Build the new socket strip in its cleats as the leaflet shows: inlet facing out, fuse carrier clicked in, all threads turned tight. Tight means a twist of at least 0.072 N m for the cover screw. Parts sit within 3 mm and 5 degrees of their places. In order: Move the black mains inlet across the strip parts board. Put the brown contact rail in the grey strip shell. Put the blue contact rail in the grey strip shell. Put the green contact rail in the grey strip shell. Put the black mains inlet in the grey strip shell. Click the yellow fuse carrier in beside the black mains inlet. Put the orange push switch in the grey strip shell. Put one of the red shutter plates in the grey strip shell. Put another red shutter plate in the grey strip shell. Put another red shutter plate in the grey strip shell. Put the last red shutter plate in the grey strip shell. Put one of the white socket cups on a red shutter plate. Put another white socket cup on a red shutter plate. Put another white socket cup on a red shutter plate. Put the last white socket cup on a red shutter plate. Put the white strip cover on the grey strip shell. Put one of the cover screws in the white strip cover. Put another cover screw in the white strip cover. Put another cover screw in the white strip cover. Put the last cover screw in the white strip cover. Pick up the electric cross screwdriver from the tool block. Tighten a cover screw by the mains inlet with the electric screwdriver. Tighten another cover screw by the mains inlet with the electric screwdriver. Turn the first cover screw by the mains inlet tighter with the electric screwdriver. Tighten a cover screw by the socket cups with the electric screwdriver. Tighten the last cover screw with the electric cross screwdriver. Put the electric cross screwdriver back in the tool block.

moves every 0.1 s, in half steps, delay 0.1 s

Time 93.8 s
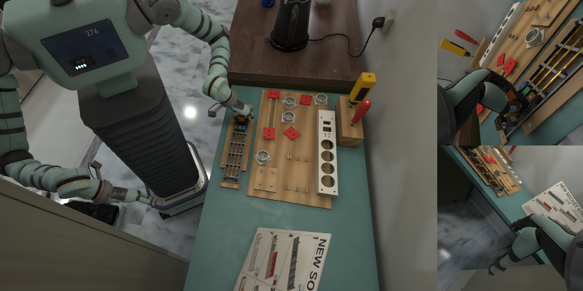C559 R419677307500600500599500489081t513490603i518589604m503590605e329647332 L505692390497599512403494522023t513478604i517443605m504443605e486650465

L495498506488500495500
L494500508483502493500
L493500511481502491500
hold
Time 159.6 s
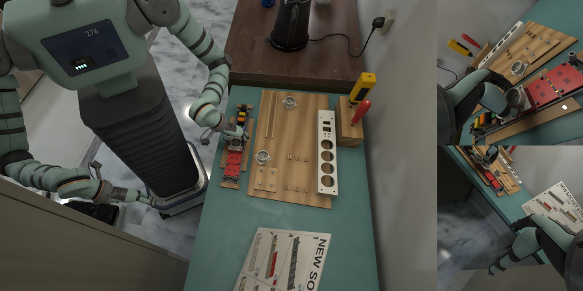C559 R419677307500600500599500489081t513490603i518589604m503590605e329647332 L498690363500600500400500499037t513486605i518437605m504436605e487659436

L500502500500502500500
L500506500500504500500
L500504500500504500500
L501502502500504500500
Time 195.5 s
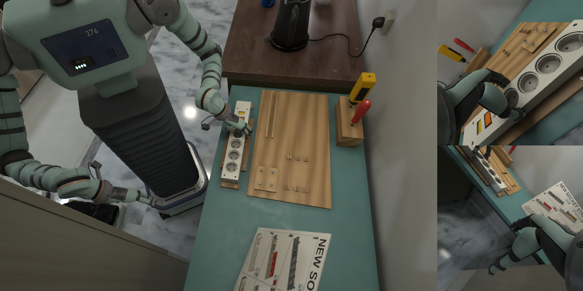C559 R419677307500600500599500489081t513490603i518589604m503590605e329647332 L500693373499600498402500520055t513494605i518427606m503426605e477660453

L499498498
L500498500500502500500
L501498502
L499498504500502500500
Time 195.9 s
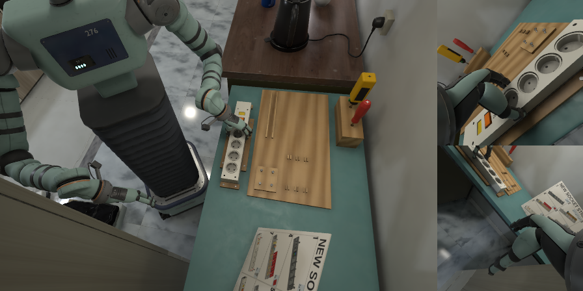C559 R419677307500600500599500489081t513490603i518589604m503590605e329647332 L501693373499600499402500521055t513494605i518427606m503426605e478660453

L497498505500502500500
L497498503
L496498499t499483498m500506499
hold
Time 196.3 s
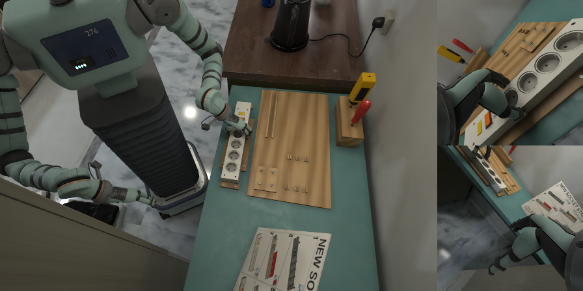C559 R419677307500600500599500489081t513490603i518589604m503590605e329647332 L500694373499600499402499522055t513494605i518427606m503426605e478660454

L498498499500498500500
hold
L499498502
hold
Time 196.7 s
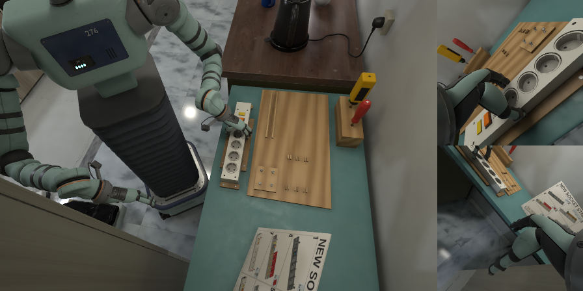C559 R419677307500600500599500489081t513490603i518589604m503590605e329647332 L500694373499600499402500521055t512494604i518426606m503426605e478660453

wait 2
Lt500492500i500505500m500504500
Lt500499500i500500501m500500501
Lt500501500i500499500m500499500
Lt500501500i500499500m500498500
Lt500502500i500498500m500498500
Lt500503500i500497500m500497500
Lt500506500i500495500m500496500
Lt500505500
Lt500503500i500499499
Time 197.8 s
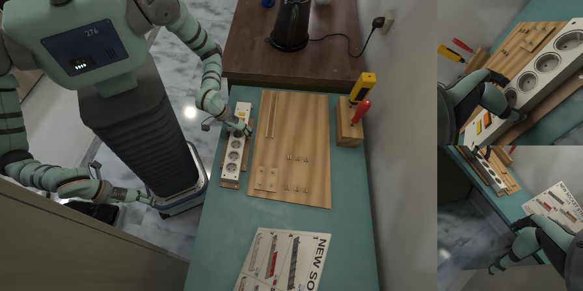C559 R419677307500600500599500489081t513490603i518589604m503590605e329647332 L500694373499600499402499521065t512499604i518421606m503422605e478660453

hold
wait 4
L499498502
L501498502
hold
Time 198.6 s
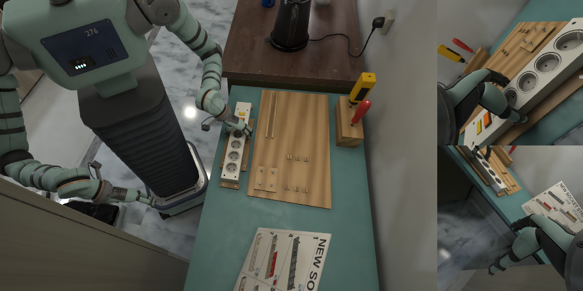C559 R419677307500600500599500489081t513490603i518589604m503590605e329647332 L500694373499600499402499521069t512502604i518420605m503420605e478660453

hold
hold
L498480501e503500497
L498460501
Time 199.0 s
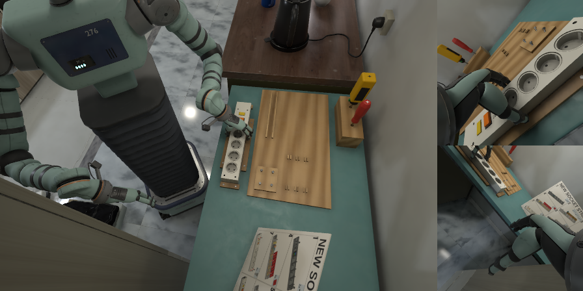C559 R419677307500600500599500489081t513490603i518589604m503590605e329647332 L501694373499600499402499521069t512502604i518420605m503420605e478660453

L499456502
L499460502
L498468501
L498478501
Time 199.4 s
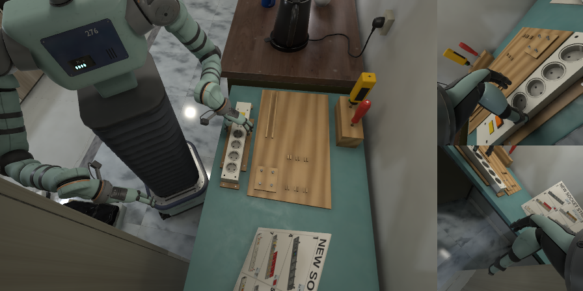C559 R419677307500600500599500489081t513490603i518589604m503590605e329647332 L501685373499600499402499521069t512502604i518420605m503420605e476661452

L498488501
L498492501
hold
hold
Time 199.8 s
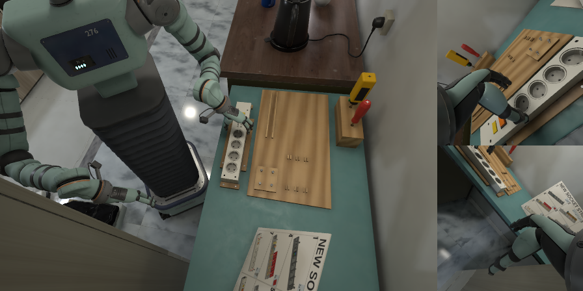C559 R419677307500600500599500489081t513490603i518589604m503590605e329647332 L501683373499600499402499521069t512502604i518420605m503420605e475662450

hold
Li500499500m500501500
Lt500502500i498497500m500511498
Lt500505500i497494500m501533484
Lt500507499i496493499m502538469
Lt501506499i497495499m502527464
